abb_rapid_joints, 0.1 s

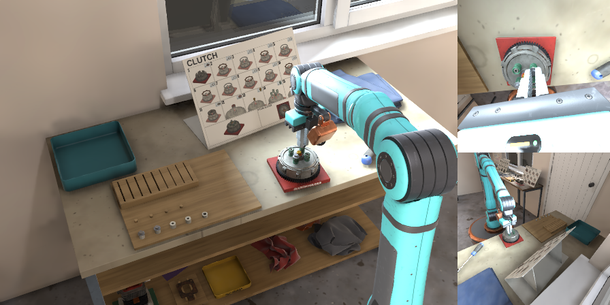R joints 29 3 106 0 70 164, 597 -299 103, 0 0 -100, -23 -97 0, 9. Camera -161 671 1103, 57 -50 -65, -68 -74 -2
MoveAbsJ [29.1,3.4,106.3,-0.1,70.2,164.1], vmax, fine, tool0;
g_MoveTo 8.6;

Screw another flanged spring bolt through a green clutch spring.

MoveAbsJ [29.1,3.4,106.3,0.0,70.2,147.6], vmax, fine, tool0;
g_MoveTo 23.6;
